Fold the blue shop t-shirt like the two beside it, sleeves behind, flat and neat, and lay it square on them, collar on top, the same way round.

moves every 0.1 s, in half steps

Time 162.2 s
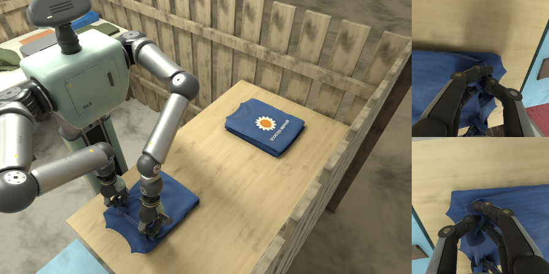C546 R406752402500600500563500578003t500493642i523494642m500513647r477499646e382644344 L440753373485597482439476425003t500507643i523513639m500486647r477498645e476647447

L498500501
hold
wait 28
R497502500
R496502498 L499500498
R493502498 L496500495
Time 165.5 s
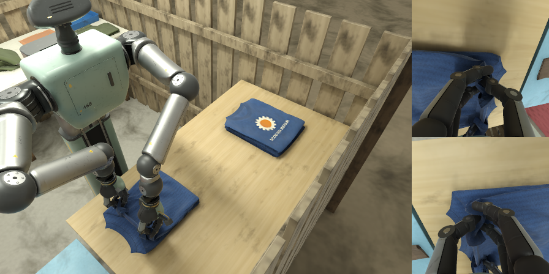C546 R405753402500600500563500578003t500493642i523494642m500513647r477499646e381644344 L440753372485597482439476425003t500507643i523513639m500486647r477498645e475647447

R492502496 L492502493498500501500
R489502493 L491502492
R489502493 L493502491
R491502492 L491502492497500500500
R491504492 L491502492
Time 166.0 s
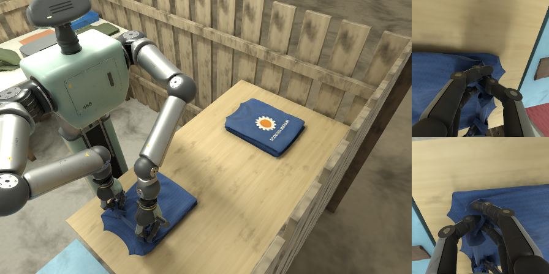C546 R403753399500600500563500578003t500493642i523494642m500513647r477499646e377644342 L438754370484597480439475425003t500507643i523513639m500486647r477498645e473648445

R492504493 L493502491498500501500
R491502495e478516492 L494502492
R492502496e478520492 L495500494
Re484518492 L495500497
R497500500500500500500
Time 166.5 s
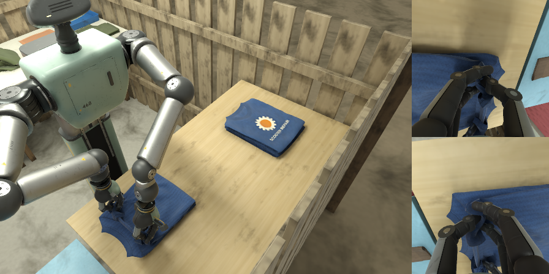C546 R401754397500600500563500578003t500493642i523494642m500513647r477499646e372647340 L436754368484597480439474425003t500507643i523513639m500486647r477498645e471648444

R498500501
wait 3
Lt500477485r500513493
Rt500512493i500505501m500490496r500497497 Lt500487492i500490504m500511496r500504497
Rt500491500i500522504m500506499r500516501 Lt500508500i500471507m500495499r500485501
Rt500476503i500528504m500516500r500525501 Lt500523502i500459507m500484500r500480501
